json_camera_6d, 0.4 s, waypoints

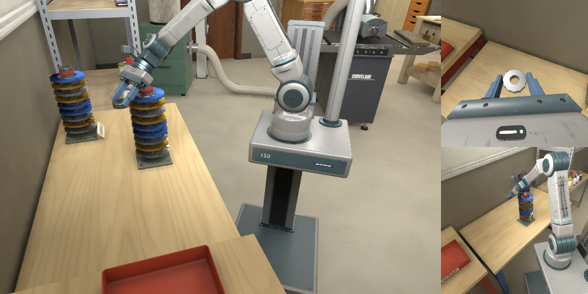R -336 -155 1031, -51 84 -15, -75 -35 56, 51. Base. Camera 730, 1 -85 -52
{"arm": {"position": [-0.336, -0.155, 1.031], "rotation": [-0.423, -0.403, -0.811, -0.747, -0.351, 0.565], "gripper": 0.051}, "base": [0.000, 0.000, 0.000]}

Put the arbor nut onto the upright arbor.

{"arm": {"position": [-0.305, -0.245, 1.082], "rotation": [-0.426, -0.405, -0.809, -0.743, -0.354, 0.568], "gripper": 0.041}, "base": [0.000, 0.000, 0.000]}
